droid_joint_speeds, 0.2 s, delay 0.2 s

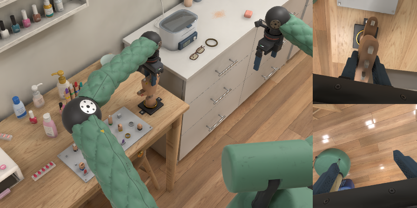R joints -66 83 95 120 102 -116 26, 464 -630 268, 0 0 -100, 0 -100 0, 110. L joints 111 -3 -107 73 115 -79 159, 781 -281 155, 0 0 -100, 100 -2 0, 28. Torso joints 483. Base. Camera -106 528 1313, 49 -47 -74, -68 -73 1

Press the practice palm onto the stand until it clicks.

[0.00, 0.00, 0.00, 0.00, 0.00, 0.00, 0.00, 0.00, 0.00, 0.00, 0.00, 0.00, 0.00, 0.00, 0.03, 1.00, 0.000, 0.000, 0.000, 0.00]
